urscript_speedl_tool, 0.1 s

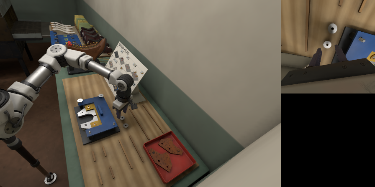R -22 587 490, -1 100 0, -55 -1 -83, 44. Base. Camera 649, 10 65 76, 99 -15 0

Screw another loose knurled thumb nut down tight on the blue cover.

speedl(in_tool([0.006, 0.001, 0.012, 0.00, 0.00, 0.00]), a=5)
rq_move(153)
set_base([0.000, 0.000, 0.00])
